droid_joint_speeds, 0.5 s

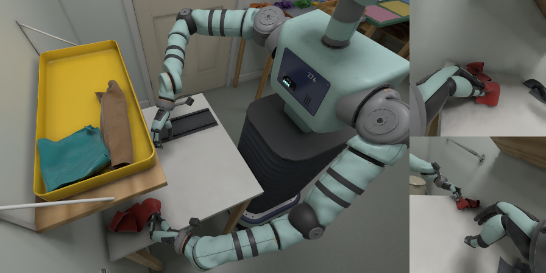R joints 72 63 -76 108 66 -33 59, 526 -93 114, -1 35 -94, 85 49 17, 38, tips 13 14 104, 17 65 106, 3 65 105. L joints 41 23 -18 55 119 -45 5, 630 104 24, 0 -94 -33, -100 0 0, 0, tips 12 -37 105, 22 -40 105, 2 -41 106. Torso joints 227. Base. Camera 583 335 709, -26 -53 -80, -91 41 3

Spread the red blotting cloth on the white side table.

[0.00, 0.00, 0.00, 0.00, 0.00, 0.00, 0.00, 0.52, 0.000, 0.000, 0.000, 0.000, 0.000, 0.000, 0.000, 0.000, 0.000, -0.04, 0.43, -0.50, 0.67, -0.61, 0.43, 0.79, 1.00, 0.000, 0.000, 0.000, 0.000, 0.000, 0.000, 0.000, 0.000, 0.000, -0.001, 0.000, 0.000, 0.000]
